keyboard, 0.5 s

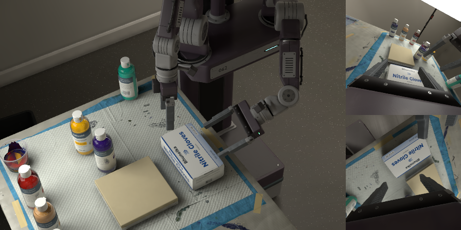R -78 1366 1254, -4 98 -21, 18 -20 -96, 105. L 70 1369 1151, -86 44 -24, -36 -20 91, 100. Camera 2306, -3 74 68, 100 4 0

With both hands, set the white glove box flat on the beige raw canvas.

R> f46 w1 L> f45 w1
